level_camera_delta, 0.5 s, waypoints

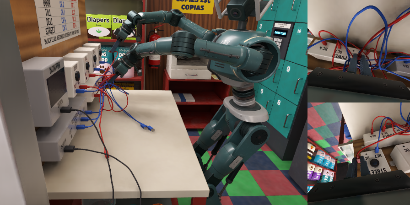R -222 203 1243, -57 82 -3, 6 0 -100, 11. L -206 325 1017, -66 75 -2, 5 1 -100, 11. Base. Camera 456, 1 38 92, 100 -4 0

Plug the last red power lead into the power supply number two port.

R500502501500500499489 L501500501500500500489 B500500500
